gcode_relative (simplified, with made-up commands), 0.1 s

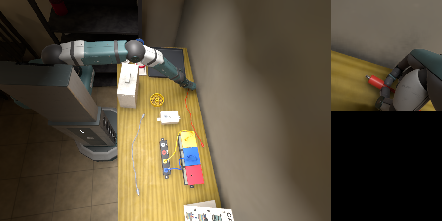R 177 -731 801, 27 -7 -96, -23 -97 0, 0, tips 18 36 106, 19 52 108, 7 44 63. Base. Camera -448 -381 1818, 39 -14 -91, -4 -99 14

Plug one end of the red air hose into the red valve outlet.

G91 G1 X-0.3 Y0.4 Z11.6 A0.1 B0.3 C0.5 S0.3
